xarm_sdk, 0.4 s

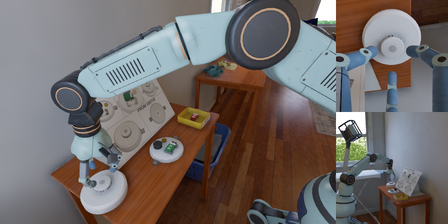R 505 411 92, 7 5 -100, 46 89 8, 54, tips 0 -35 147, 30 17 147, -30 17 147. Camera 130 507 474, 59 -62 -51, -75 -67 -5
arm.set_servo_cartesian([504.9, 410.6, 91.6, 175.5, 2.1, 152.5])
arm.set_gripper_position(322)
arm.move_thumb(0.0, -34.9, 146.8)
arm.move_index(30.4, 17.3, 147.0)
arm.move_middle(-30.1, 17.4, 146.8)

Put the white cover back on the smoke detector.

arm.set_servo_cartesian([505.7, 414.6, 83.7, 179.9, -0.1, 151.6])
arm.move_thumb(0.0, -35.1, 146.8)
arm.move_index(30.8, 17.2, 146.9)
arm.move_middle(-30.0, 17.3, 146.8)
